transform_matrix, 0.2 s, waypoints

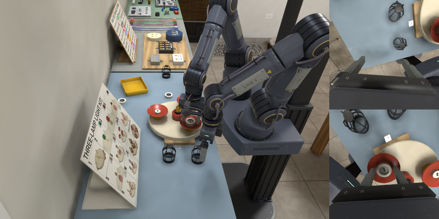R 320 69 98, 0 0 -100, 94 -34 0, 55. L 298 300 160, 0 0 -100, -39 -92 0, 110. Base. Camera 504 967 854, -6 -79 -61, -100 5 2
right matrix: 0.339 0.941 -0.002 0.320 0.941 -0.339 -0.004 0.069 -0.004 0.000 -1.000 0.098; gripper: 0.055
left matrix: 0.921 -0.390 0.003 0.298 -0.390 -0.921 -0.003 0.300 0.004 0.001 -1.000 0.160; gripper: 0.110
base: 0.000 0.000 0.000

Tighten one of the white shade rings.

right matrix: -0.133 0.991 -0.001 0.320 0.991 0.133 -0.005 0.070 -0.005 -0.002 -1.000 0.097
left matrix: 0.921 -0.390 0.003 0.298 -0.390 -0.921 -0.003 0.300 0.004 0.001 -1.000 0.161
